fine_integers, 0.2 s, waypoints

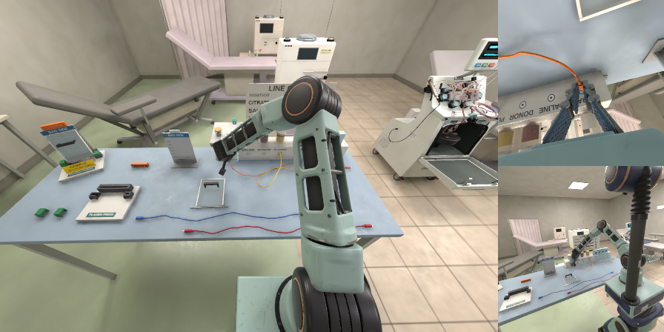R 655 233 74, 67 2 -75, -2 100 1, 11. Base. Camera 1 135 675, 70 0 -71, 0 -100 0
65534,23321,7371,-251,24118,177,1120,0,0,0

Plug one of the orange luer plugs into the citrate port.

65984,23252,7377,-174,24086,156,10,18,1,0
